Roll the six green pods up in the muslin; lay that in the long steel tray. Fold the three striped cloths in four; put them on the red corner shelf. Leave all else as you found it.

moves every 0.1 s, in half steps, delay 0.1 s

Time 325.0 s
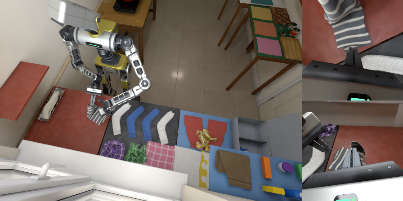C564 R389767367483542411402480509004e345758461 L411784353462593501576531557003e496715384

R494494500499504492500 L476532506504490500500e476512496
L484522505502492500500
L492510501
hold
L500500500
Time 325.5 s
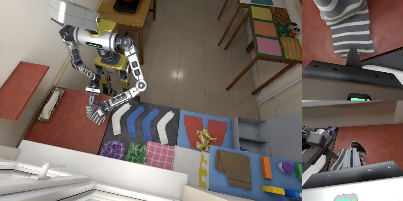C564 R388766367483542411402484511004e344758463 L407791354462593501571529564000e490719384

hold
hold
hold
hold
hold
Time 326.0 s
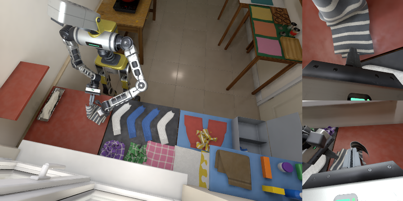C564 R388766367483542411402484511004e345758463 L407791354462593501571529564000e490719384

hold
hold
L500502500
L496510500
L494518500
L492520501
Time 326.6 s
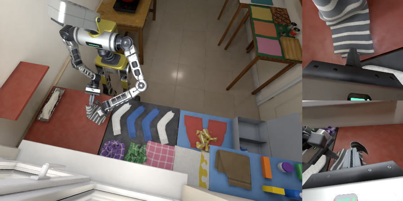C564 R388766367483542411402484511004e345758463 L406792354462593501571529564000e489720384

L492520499
L494512500
hold
hold
hold
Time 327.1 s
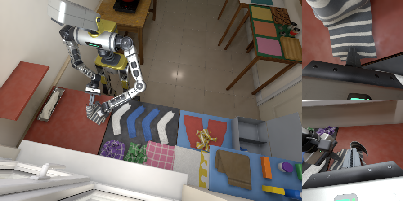C564 R388766367483542411402484511004e345758463 L405796354462593501571529564000e487722384

hold
hold
L500504500
L500506500
hold
hold
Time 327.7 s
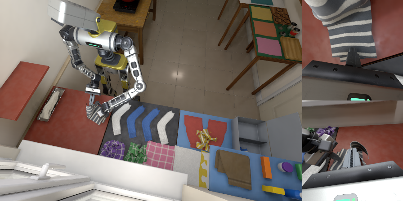C564 R388766367483542411402484511004e345758463 L405796354462593501571529564000e487722384

L500498500
hold
L504500504500498500500
L507500508502494500500
L509500511504492500500
L511500513504492500500
L511502515504490500500
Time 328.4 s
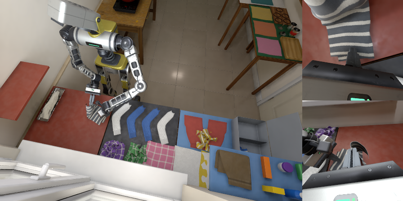C564 R388766367483542411402484511004e345758463 L406796356462593500569528567000e489722385

L511502515504490500500
L509502513504492500500
L507502512502494500500
hold
hold
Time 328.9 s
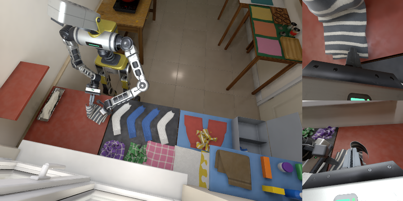C564 R388766367483542411402484511004e344758463 L409796360462593500563526573000e492722386

hold
hold
hold
hold
hold
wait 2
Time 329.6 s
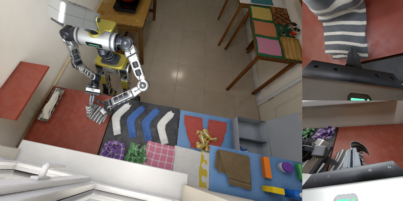C564 R388766367483542411402484511004e345758463 L409797360462593500563525573000e492722387

hold
L500502500
L500506500
L500506500
L500506500502500500500
hold
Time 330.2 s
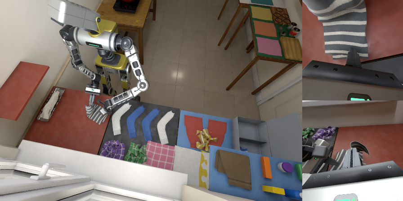C564 R388765367483542411402484511004e345758463 L409797360462593500563526573000e492722387

hold
L502506502
L504506506500498500500
L507504510502496500500
L509506513504494498500
L509506515504494498500
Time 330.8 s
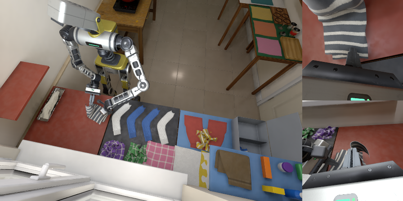C564 R388766367483542411402484511004e344758463 L409797361462593501562525574000e493723387

L511506515504494500500
L511506515502494500500
L509506513502494500500
L507506510
hold
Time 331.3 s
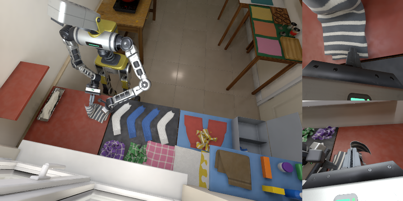C564 R388766367483542411402484511004e344758463 L411797364462593500558524578000e496723389

hold
hold
L504498504502498498500
L506488502
L508474495502498500500
R498500498 L512466493504496500510
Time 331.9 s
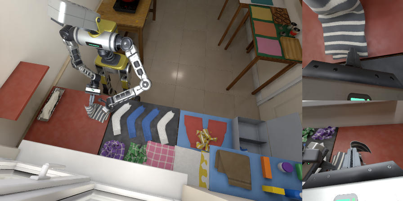C564 R388766367483542411402484511004e345758463 L412795364463593500557522579000e497722389

R488494495500502494500 L523462484506486496509
R475490492501506490500e485498493 L532460476510476493507
R463484487503508484500 L538458471511472491500
R454480481503510480500 L542458471511472491516
R454478477504510478500 L544456467509472491500
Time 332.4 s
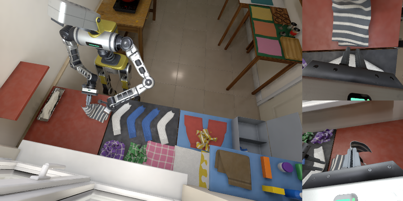C564 R382763364484545412401494515004e342758462 L421784358468595501542513590025e501717388

R456480475505510480500 L546458467509470491509
R470488470504504494500 L546458467512470493500
R486498467505494510500 L546458469512472493509
R499506464506488522500 L544460469509472491500
R507510461506484528500 L542464471509470491511
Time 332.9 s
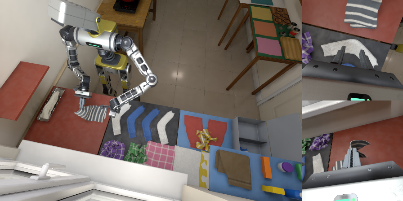C564 R374760356484550415401497517004e339756457 L433772349474597502516502599044e506710388

R513512461506482530500 L540470473509470489500
R515512463506484528500 L540474475507468489510
R514510471504486522500 L538476477507468489500
R508506479503490516500 L536476477507470489505e502478494
R503504490 L529482482505476492500
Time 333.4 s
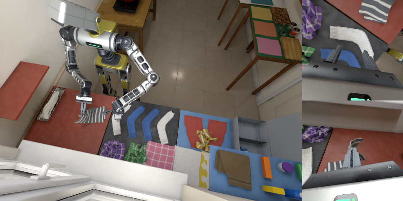C564 R377763347484550415404473502004e339753446 L444764342483598504485494599070e508705388

R502502498500498502500 L521488488504484494500
R500500500 L510494495
L502498498
hold
hold
